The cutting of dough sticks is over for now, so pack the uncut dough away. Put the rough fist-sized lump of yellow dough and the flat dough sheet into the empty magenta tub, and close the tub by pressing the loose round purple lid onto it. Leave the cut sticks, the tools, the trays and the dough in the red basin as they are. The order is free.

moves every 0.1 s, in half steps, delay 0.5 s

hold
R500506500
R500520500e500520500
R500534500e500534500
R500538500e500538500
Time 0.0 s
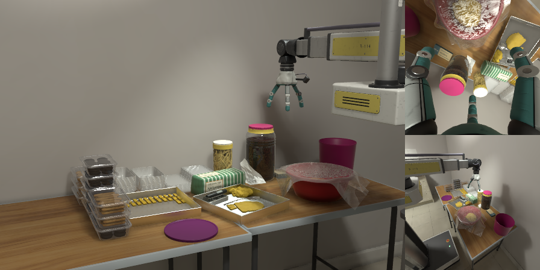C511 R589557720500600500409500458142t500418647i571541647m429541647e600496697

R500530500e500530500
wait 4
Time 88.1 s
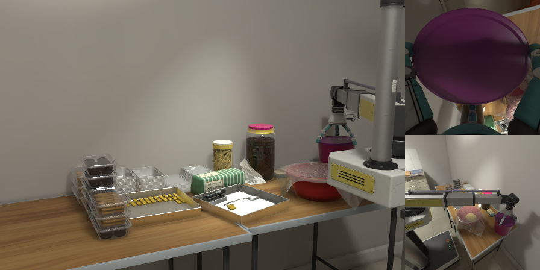C511 R666611785500600500469500405142t500398633i585551635m414550635e665550760

R500516500e498516498
R496514500e496512498
hold
R496502500i480489511m520488512
R494502501
hold
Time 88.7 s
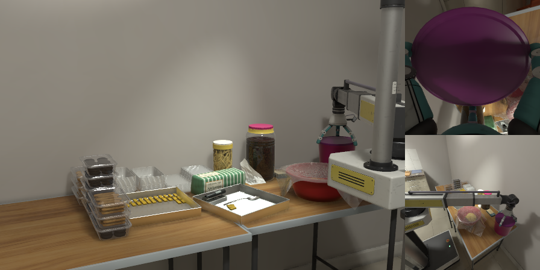C511 R667613785499600500469499405142t500397632i587550635m413551634e666552760

hold
R496502500t500515508i483490510m517489510
Rt500506504i493496505m507496505
Rt500499500i500500501m500500501
Rt500499500i501500500m499500500
Rt500500499m499500500
Rt500500499i499500501
R498500500t500499499i500501500m498501499
Rt500496497i505504496m494503496
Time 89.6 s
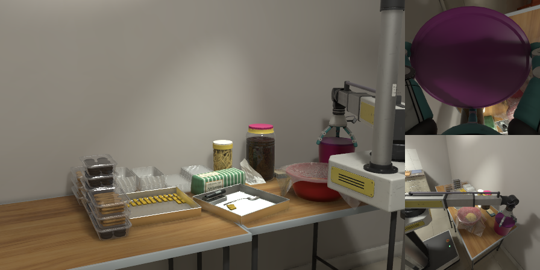C511 R667614785499600499469499405142t500396631i588551634m413552634e666552760

Rt500496497i506505495m493503495
Rm496502497
Rt500499500i502501499m499500499
Ri499499501
hold
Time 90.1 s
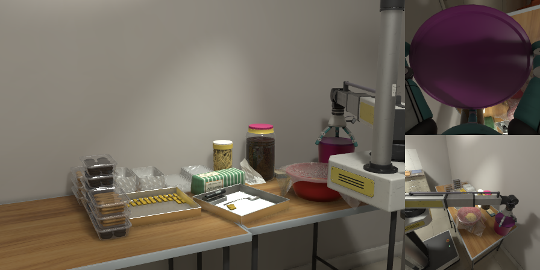C511 R666614785500600499469499405142t500393629i591552632m410553632e665552760

Rt500501500
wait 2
R500494500e500494498
R500482500e500482498
R500466500e500466498
R500452500e500458498
R500442500e500454498
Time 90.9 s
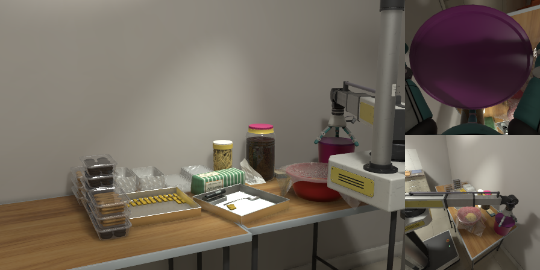C511 R666614785500600500469500405142t500391627i595555629m405555629e665552760

R500440500e500454498
R500440500e500454498
R500440500e500454498
R500440500e500456498
R500440500e500454498
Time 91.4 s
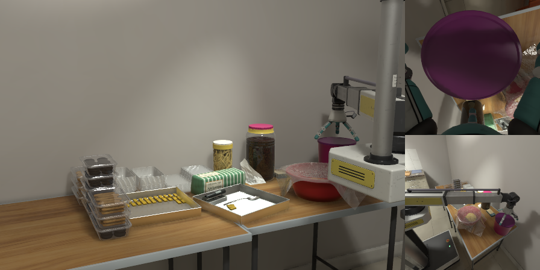C511 R667605785500600500469500405142t500391627i595555629m405555629e665544760

R500440500e500454498
R500444500e500454498
R500454500e500454498
R500468500e500470498
R500488500
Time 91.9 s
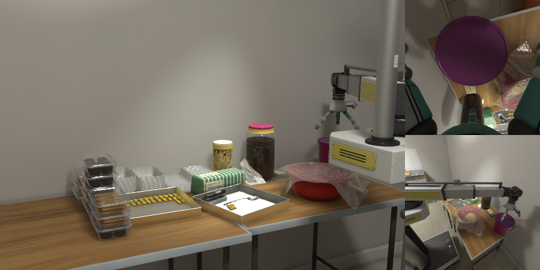C511 R667593785500600500469500405142t500391627i595555629m405555629e665531760

hold
hold
hold
hold
hold
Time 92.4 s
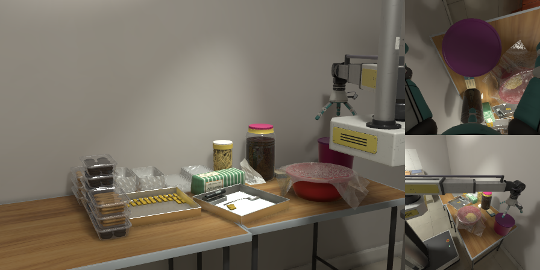C511 R666584785500600500469500405142t500391627i595555629m405555629e665522760

hold
hold
hold
hold
hold
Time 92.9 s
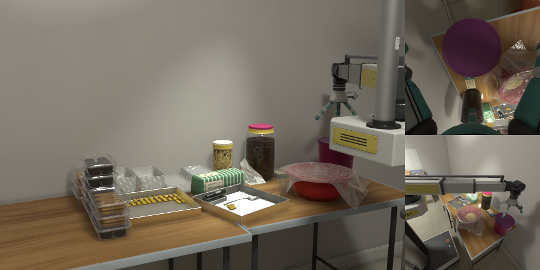C511 R666584785500600500469500405142t500391627i595555629m405555629e665522760

hold
hold
hold
hold
hold
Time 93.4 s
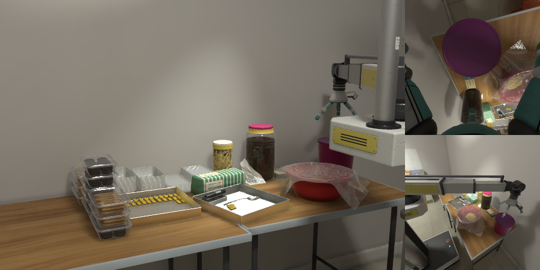C511 R666584785500600500469500405142t500391627i595555629m405555629e665522760

done
